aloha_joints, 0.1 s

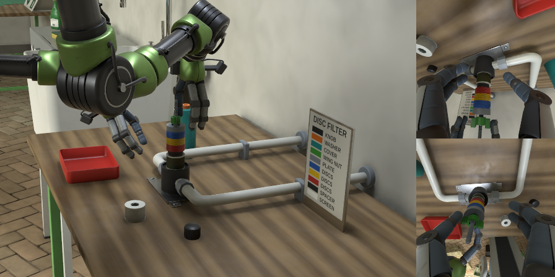R joints -20 7 100 34 -86 127, 484 -4 190, -4 1 -100, -20 -98 0, 82, tips 0 -51 145, 12 48 146, -12 48 146. L joints -27 -25 111 -38 -51 -81, 407 90 111, 38 -38 -85, 71 71 0, 63, tips 0 41 145, 12 -40 147, -12 -40 146. Torso joints 733. Base. Camera -310 -1112 594, 58 75 -32, 80 -60 3
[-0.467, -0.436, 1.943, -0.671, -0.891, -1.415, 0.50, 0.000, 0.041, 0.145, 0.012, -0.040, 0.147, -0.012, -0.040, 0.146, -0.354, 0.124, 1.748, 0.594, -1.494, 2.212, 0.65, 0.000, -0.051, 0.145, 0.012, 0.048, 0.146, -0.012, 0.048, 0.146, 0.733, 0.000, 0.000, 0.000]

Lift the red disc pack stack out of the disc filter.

[-0.467, -0.436, 1.943, -0.671, -0.891, -1.414, 0.51, 0.000, 0.041, 0.145, 0.012, -0.040, 0.146, -0.012, -0.040, 0.146, -0.391, 0.129, 1.722, 0.599, -1.466, 2.311, 0.59, 0.000, -0.045, 0.145, 0.012, 0.043, 0.146, -0.012, 0.043, 0.146, 0.733, 0.000, 0.000, 0.000]
